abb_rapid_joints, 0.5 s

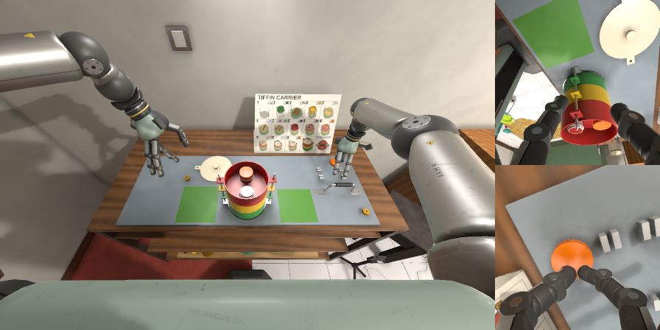R joints 86 27 -133 31 -58 34 -59, 671 -453 52, 1 0 -100, -97 25 -1, 1, tips 0 -10 145, 23 103 129, 0 8 147, -23 102 129. L joints 124 51 -125 103 -64 37 -61, 510 236 283, -10 -36 -93, 90 -42 6, 45, tips 0 44 145, 23 -92 137, 0 -18 157, -23 -92 137. Torso joints 801. Base. Head 0 52. Camera 131 0 700, 61 0 -79, 0 -100 0
T_ROB_R: MoveAbsJ [86.0,26.8,-133.2,31.3,-58.0,34.4,-58.8], vmax, fine, tool0;
T_ROB_R: g_MoveTo 0.7;
T_ROB_R: Set_thumb [0.0,-10.4,145.1];
T_ROB_R: Set_index [23.0,102.6,129.0];
T_ROB_R: Set_middle [0.0,8.0,146.7];
T_ROB_R: Set_ring [-23.0,102.3,129.0];
T_ROB_L: MoveAbsJ [124.3,51.0,-124.7,103.4,-64.1,36.6,-61.3], vmax, fine, tool0;
T_ROB_L: g_MoveTo 44.8;
T_ROB_L: Set_thumb [0.0,44.5,145.0];
T_ROB_L: Set_index [23.0,-92.4,137.0];
T_ROB_L: Set_middle [0.0,-18.0,156.9];
T_ROB_L: Set_ring [-23.0,-92.3,136.6];
Set_torso [800.6];
Set_base [0.0,0.0,0.0];
Set_head [-0.1,52.0];

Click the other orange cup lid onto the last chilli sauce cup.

T_ROB_R: MoveAbsJ [83.5,23.3,-136.4,23.5,-57.7,40.0,-53.9], vmax, fine, tool0;
T_ROB_R: g_MoveTo 37.4;
T_ROB_R: Set_thumb [0.0,-29.9,145.2];
T_ROB_R: Set_index [23.0,102.9,128.8];
T_ROB_R: Set_middle [0.0,27.9,146.6];
T_ROB_R: Set_ring [-23.0,102.2,129.2];
T_ROB_L: Set_thumb [0.0,44.8,145.3];
T_ROB_L: Set_index [23.0,-92.2,137.0];
T_ROB_L: Set_middle [0.0,-18.4,157.1];
T_ROB_L: Set_ring [-23.0,-91.9,137.3];
Set_head [0.0,52.0];
